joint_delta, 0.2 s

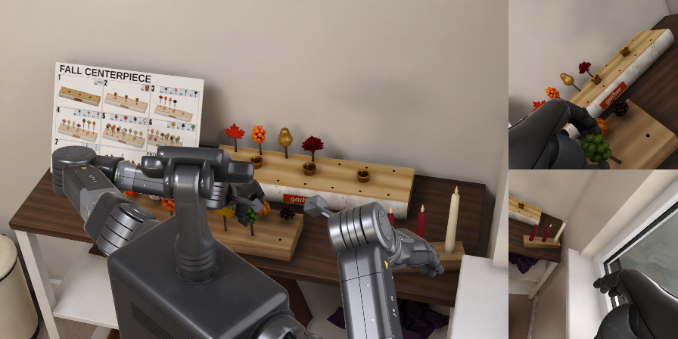R joints 46 127 23 131 136 -85 45, 187 -262 460, 0 0 -100, 100 0 0, 96, tips 15 -12 123, 21 106 124, 4 106 125, -13 107 122, -28 104 102. L joints 46 75 -59 139 24 -82 84, 396 311 114, 18 6 -98, -93 -31 -19, 34, tips 15 -21 124, 24 -69 125, 7 -70 126, -10 -40 66, -22 -39 60. Torso joints 287. Base. Camera -560 -802 1446, 51 58 -63, 72 -69 -6

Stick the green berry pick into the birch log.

Rt500500500i500500500r500500500 L500500500500500500500484t500497500i500504500m500502500r500500500l500500500 B500500500
